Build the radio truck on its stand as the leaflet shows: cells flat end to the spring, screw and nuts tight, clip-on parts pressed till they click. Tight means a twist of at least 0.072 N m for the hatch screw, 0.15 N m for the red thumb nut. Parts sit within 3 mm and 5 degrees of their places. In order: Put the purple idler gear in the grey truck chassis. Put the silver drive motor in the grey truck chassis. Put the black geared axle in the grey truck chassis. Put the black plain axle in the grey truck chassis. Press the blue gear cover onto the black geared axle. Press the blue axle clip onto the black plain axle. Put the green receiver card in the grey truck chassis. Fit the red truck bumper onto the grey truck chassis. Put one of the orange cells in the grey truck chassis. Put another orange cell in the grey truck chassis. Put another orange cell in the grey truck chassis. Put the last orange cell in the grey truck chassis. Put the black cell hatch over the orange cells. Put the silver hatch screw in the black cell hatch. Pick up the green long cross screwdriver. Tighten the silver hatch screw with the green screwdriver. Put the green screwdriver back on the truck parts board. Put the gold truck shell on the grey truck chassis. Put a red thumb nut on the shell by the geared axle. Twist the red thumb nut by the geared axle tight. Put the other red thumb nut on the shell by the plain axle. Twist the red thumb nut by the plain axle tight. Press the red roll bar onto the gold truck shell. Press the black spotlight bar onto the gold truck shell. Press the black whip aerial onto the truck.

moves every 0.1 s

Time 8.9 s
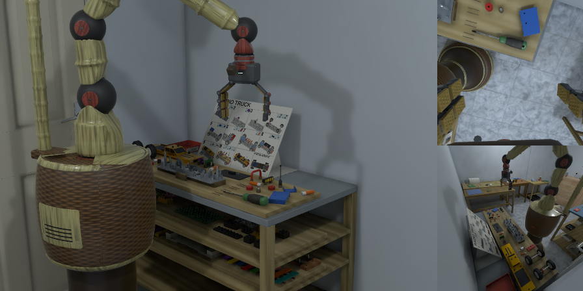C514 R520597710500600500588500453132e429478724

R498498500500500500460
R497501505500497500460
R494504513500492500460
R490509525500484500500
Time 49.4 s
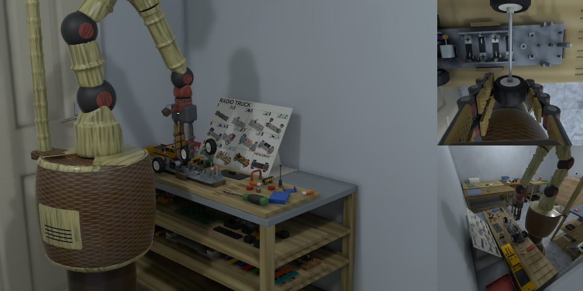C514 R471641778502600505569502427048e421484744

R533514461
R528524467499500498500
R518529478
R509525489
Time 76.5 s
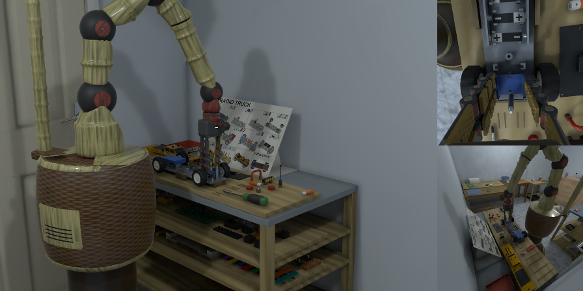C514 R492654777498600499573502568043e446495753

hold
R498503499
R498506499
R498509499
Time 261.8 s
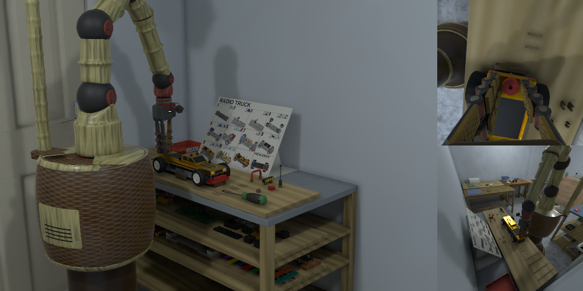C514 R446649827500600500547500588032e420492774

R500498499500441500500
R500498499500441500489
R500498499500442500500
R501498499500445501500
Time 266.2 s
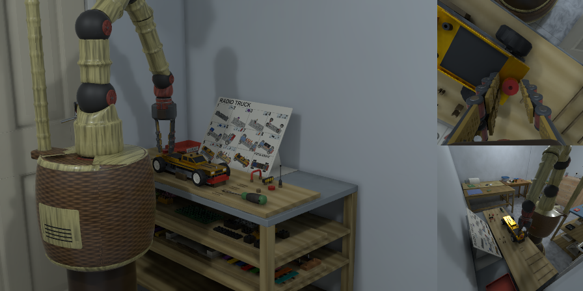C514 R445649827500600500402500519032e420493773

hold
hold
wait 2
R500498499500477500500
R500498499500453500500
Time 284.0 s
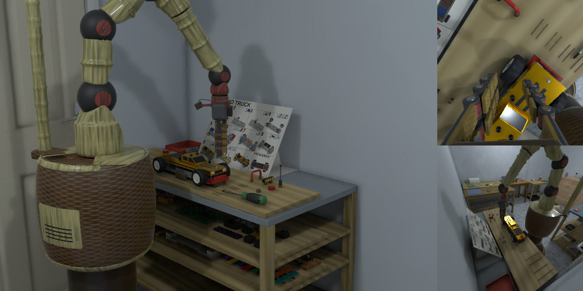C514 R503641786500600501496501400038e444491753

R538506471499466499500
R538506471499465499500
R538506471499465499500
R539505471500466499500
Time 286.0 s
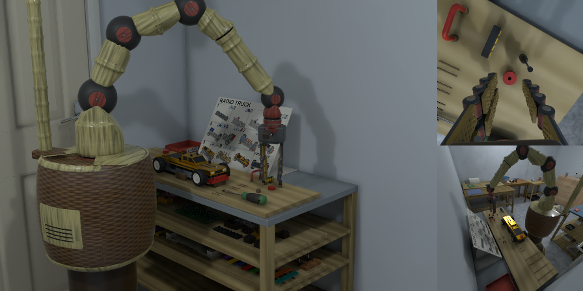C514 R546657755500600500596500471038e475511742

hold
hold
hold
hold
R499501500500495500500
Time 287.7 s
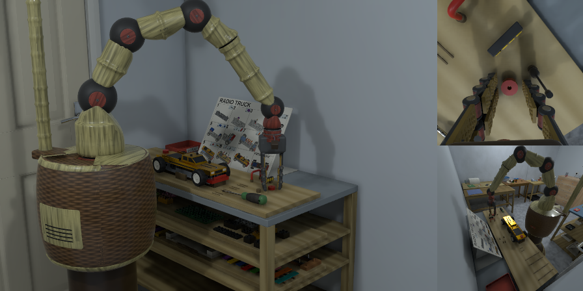C514 R547666755500600500600500506038e479516744

hold
hold
Re497510499
hold
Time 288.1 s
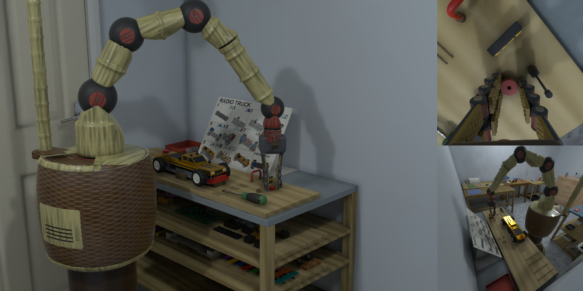C514 R547666755500600500600500506024e479517743

R498498500
hold
hold
Re500507501
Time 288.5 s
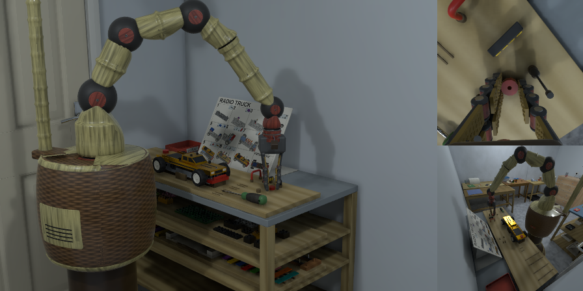C514 R547666755500600500600500506023e478517743

hold
hold
hold
hold
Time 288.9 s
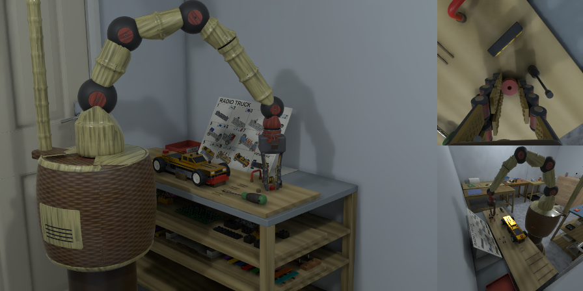C514 R547666755500600500600500506023e478517743

hold
hold
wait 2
R498489500500499500500
R495479501500496500500
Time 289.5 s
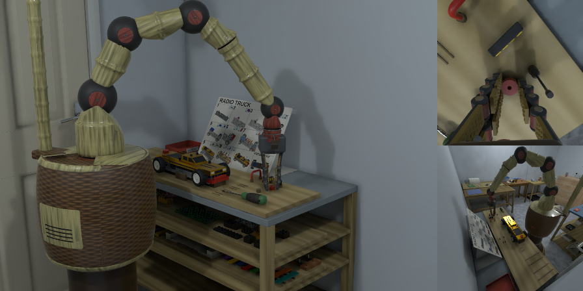C514 R546665756500600500600500506023e477517743

R484472504500486500500
R470473507500476501500
R463476510500470501500
R462479511500467501500
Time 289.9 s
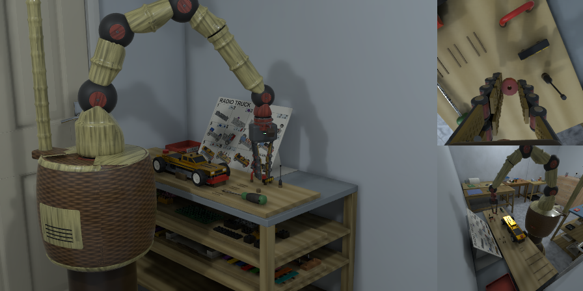C514 R539656758501600500596499529023e467507744

R462481511500466501500
R462482511500467501500
R462482510500467501500
R461482510500467501500
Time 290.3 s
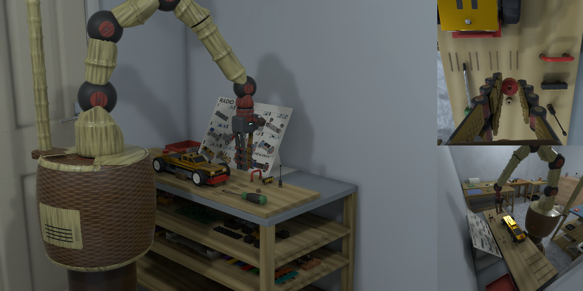C514 R522648763501600499567500574023e455498745

R461481510500467501500
R461482511500467501500
R463483511501467501500
R465485510501469501500
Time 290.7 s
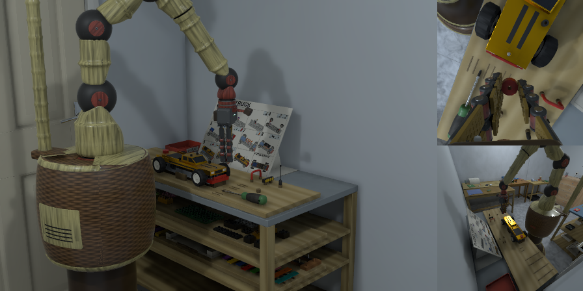C514 R506641767501600500526500597023e442491745

R471489508500475501500
R479494505500482501500
R489497503500490501500
hold
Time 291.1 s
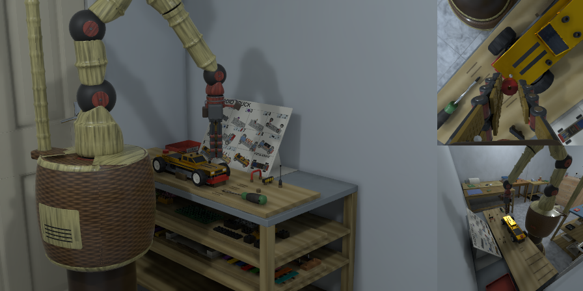C514 R497638770500600500498500600023e436488744

hold
hold
hold
hold
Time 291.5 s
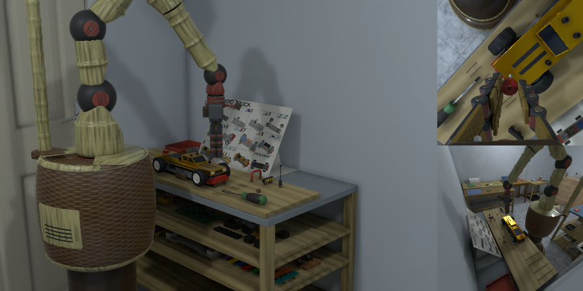C514 R497638770500600500498500600023e436488744

R498506500
R499514500
R499519500
R499519501
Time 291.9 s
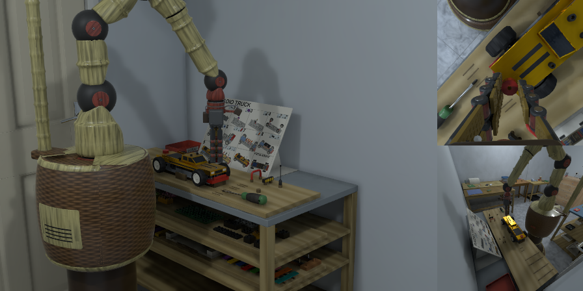C514 R497643770500600500498500600023e439490746

R498515500
R498510500
hold
hold
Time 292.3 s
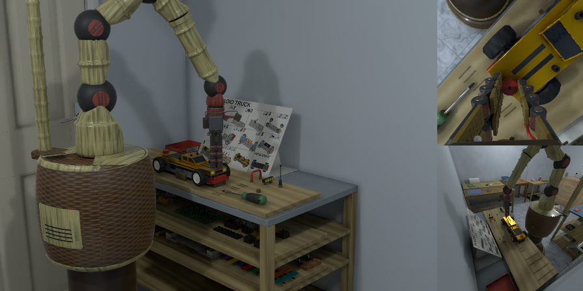C514 R497648771500600500498500600023e442493747

hold
R499499499500504500500
R499499499500524500500
R499499499500546499500
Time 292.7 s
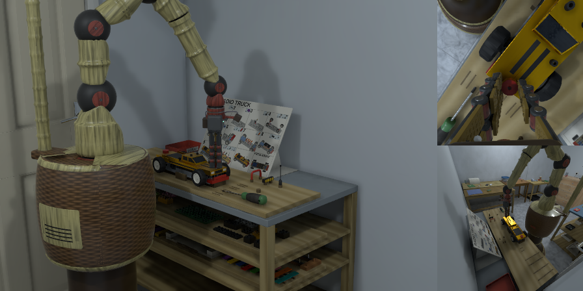C514 R497648771500600500520500598023e442493747

R499499499500558499500
R499499499500561499500
R499499499500561500500
R498499499500561500500
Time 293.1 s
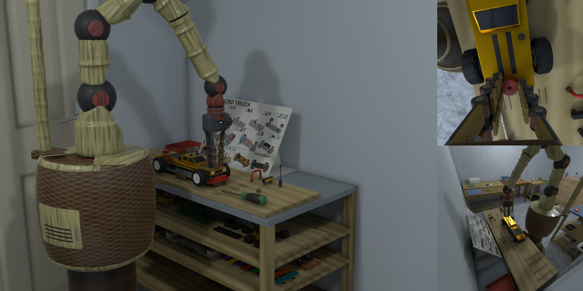C514 R497648770500600500588500548023e442493747

R498499499500561499500
R498499499500561499500
R498499499500561499500
R498499499500561499500
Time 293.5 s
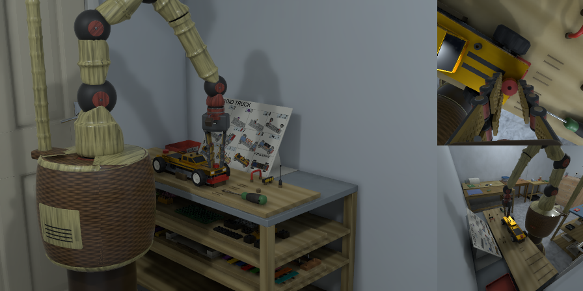C514 R497648770500600500593500464023e442493747

R498499499500561499500
R497499499500560499500
R497499500500560499500
R497499500500561500500
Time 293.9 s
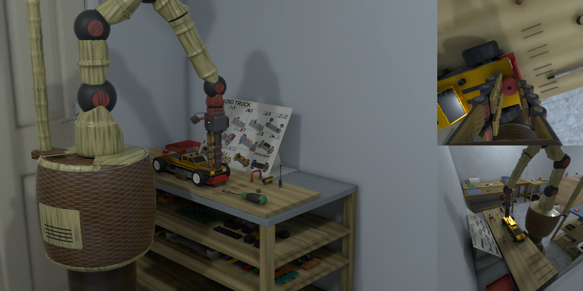C514 R497648770500600500533500406023e442493747

R498499500500561500500
R498499500500561500500
R498499500500561500500
R498499501500561500500
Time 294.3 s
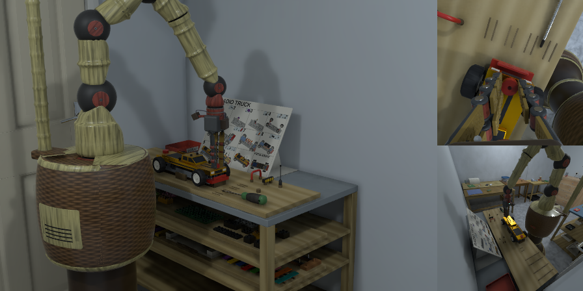C514 R497648770500600500449500414023e442493747

R498499501500561500500
R498499501500561500500
R499499501500561500500
R499498501500561500500
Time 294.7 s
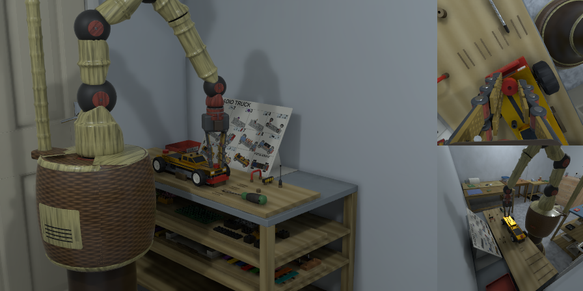C514 R497648770500600500401500483023e442493747

R499498501500561500500
R499498500500560500510
R499498500500560500509
R499498500500557500500
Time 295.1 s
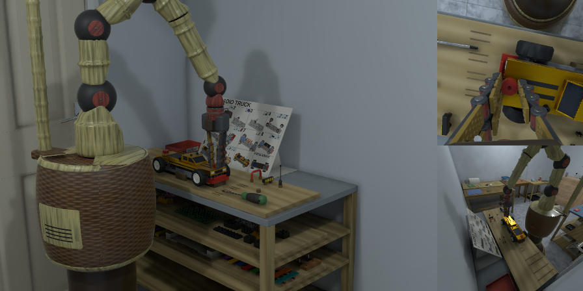C514 R497648771500600500423500564026e442493747

R499498500500537500500
R499499500500515500500
hold
hold
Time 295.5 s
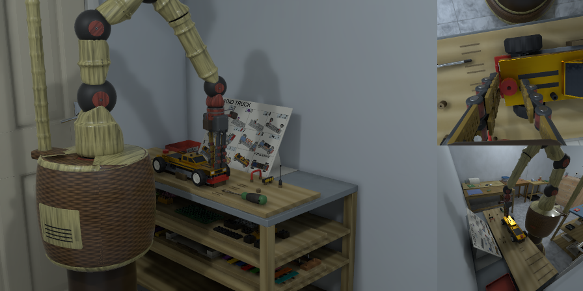C514 R497649771500600500440500580032e443493747

R499498499
hold
hold
hold
R499498499500477500500
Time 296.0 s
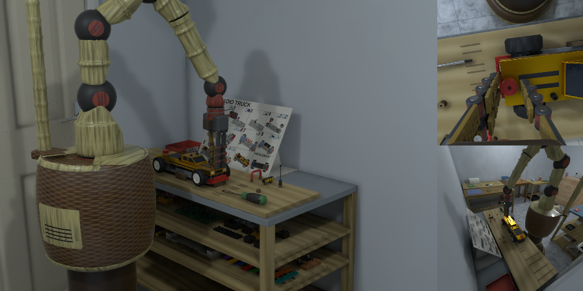C514 R497649771500600500439500579032e443493747

R499498499500453500500
R499498499500441500500
R498498500500441500500
R498498500500441500500
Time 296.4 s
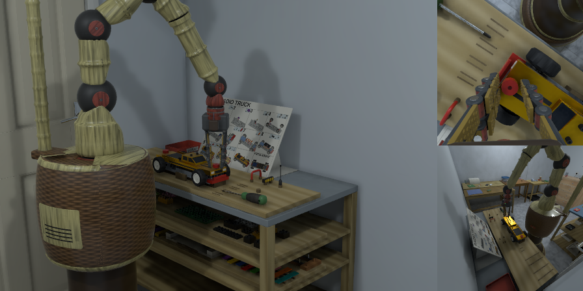C514 R497648770500600500400500508032e442493747

R499498499500441500500
R499499499500441500500
R499499499500441500500
R499498500500441500500
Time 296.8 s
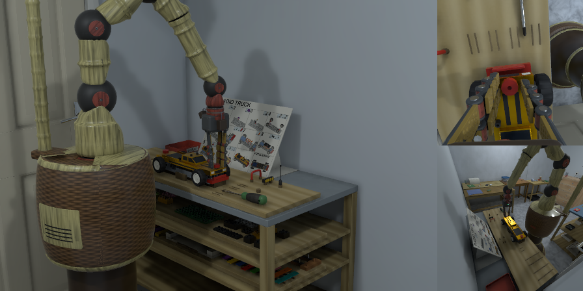C514 R497649770500600500428500430032e443493747

R499498500500441500500
R499498500500441500500
R499499499500441500500
R499498499500441500500
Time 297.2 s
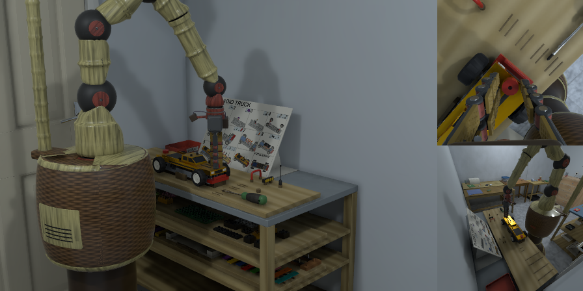C514 R497648770500600500504500400032e442492747

R499498499500441501500
R499498500500441500500
R499499500500441500500
R498499499500441500500
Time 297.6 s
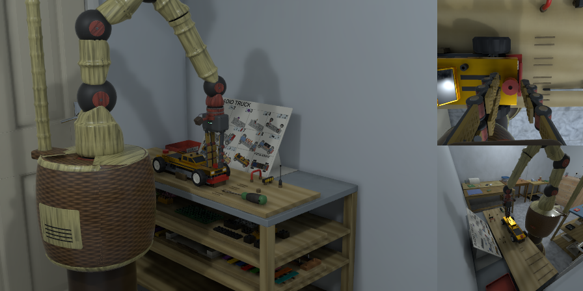C514 R497648770500600500577500437032e443492747

R499498499500441500500
R499498500500441500500
R499498500500441500500
R499499500500441500500
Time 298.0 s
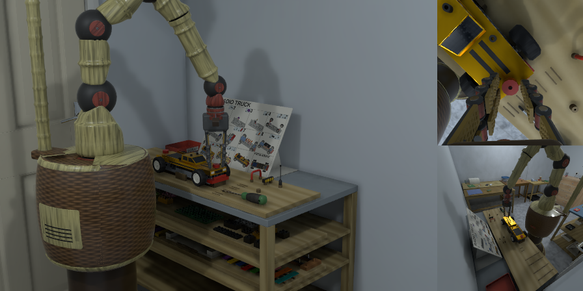C514 R497648770500600500599500516032e443492747

R499499499500441500500
R499499500500441500500
R499498500500441500489
R498498500500441500500
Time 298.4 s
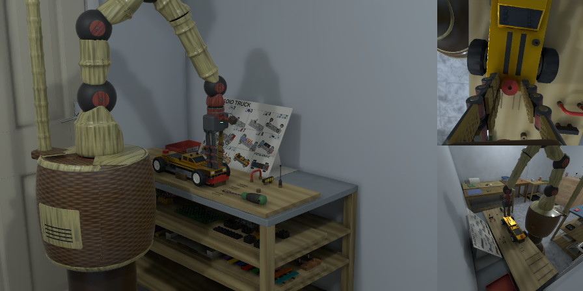C514 R497648770500600500554500584032e443492748

R498498499500445500500
R499499499500464500500
Re494505498
R499498500
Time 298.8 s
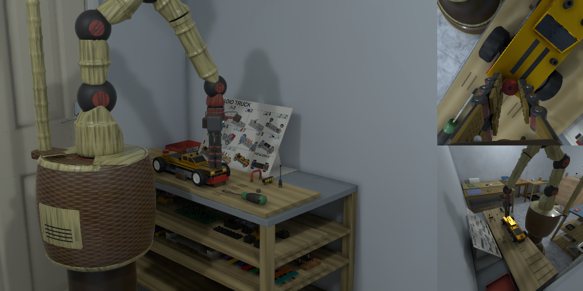C514 R497648770500600500514500599024e443493747

hold
hold
R499498500500500500496
hold
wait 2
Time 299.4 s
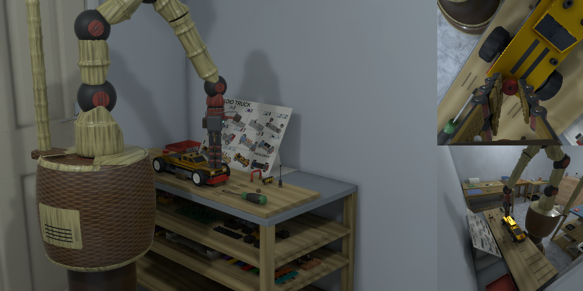C514 R497648770500600500514500599024e442493747

R498498500500523499500
R498498500500547499500
R498498499500559500500
R498498499500559500500
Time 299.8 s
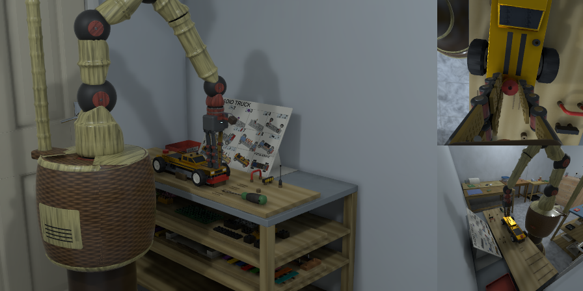C514 R497648770500600500570500571024e442493747

R499498499500559500500
R499498500500559500500
R499498500500559499500
R499498500500559499500
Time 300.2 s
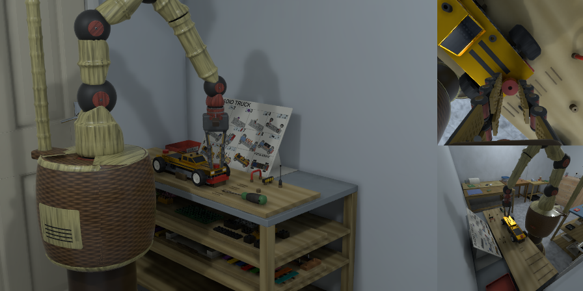C514 R497648770500600500600500506024e442493747

R499498500500559499500
R499498499501559499500
R498498499501559499500
R498498499500559500500
